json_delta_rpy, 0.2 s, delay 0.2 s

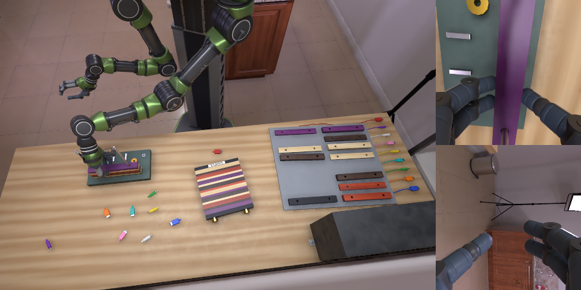R 359 -552 967, 62 -74 -26, 17 -20 97, 34, tips 0 -26 146, 12 25 146, -12 25 146. L 644 -154 960, -2 1 -100, 91 42 -1, 23, tips 0 21 145, 12 -20 146, -12 -20 146. Base. Camera 878 431 1923, -45 -15 -88, -32 95 0

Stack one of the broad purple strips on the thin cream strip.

{"left": {"grip": 0.25, "index": {"index_x": 0.0, "index_y": -1.3, "index_z": 0.1}, "middle": {"middle_x": 0.0, "middle_y": -1.3, "middle_z": 0.1}}}
